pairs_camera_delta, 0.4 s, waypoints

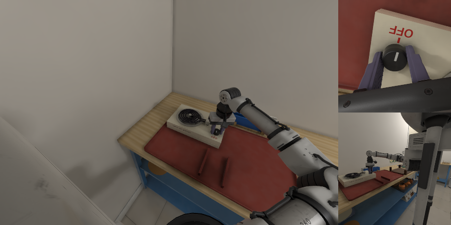R 256 104 646, 0 78 63, -100 -3 4, 35. Base. Camera 568, 0 -77 -63

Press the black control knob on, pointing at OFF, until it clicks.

grip=+17 | base forward=+0 left=+0 turn_left=+0.0
